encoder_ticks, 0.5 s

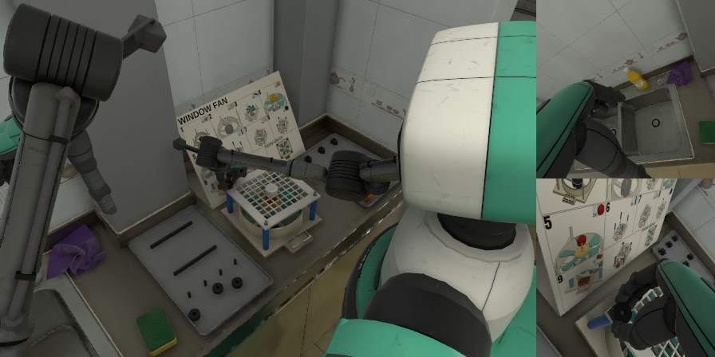R joints 42 17 -29 59 -5 -96 99, 568 -325 908, 3 1 -100, 6 -100 -1, 20, tips 13 28 125, 23 62 125, 6 63 125, -10 42 56, -22 42 51. L joints 95 44 -46 110 73 -115 53, 423 173 1387, 0 0 -100, -100 0 0, 96, tips 15 12 123, 21 -106 124, 4 -106 125, -13 -107 122, -28 -104 102. Torso joints 392. Base. Camera 59 356 1719, 35 -64 -69, -87 -49 1
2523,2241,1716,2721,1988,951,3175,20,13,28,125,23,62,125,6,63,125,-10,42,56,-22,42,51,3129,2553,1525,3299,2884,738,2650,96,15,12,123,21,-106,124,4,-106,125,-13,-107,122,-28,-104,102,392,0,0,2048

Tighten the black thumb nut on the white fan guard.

2588,2186,1739,2589,1965,915,3266,5,18,44,121,23,57,124,6,58,123,-10,43,56,-21,41,52,3129,2552,1524,3297,2883,739,2650,96,15,12,123,21,-106,124,4,-106,125,-13,-107,122,-28,-104,102,392,0,0,2048
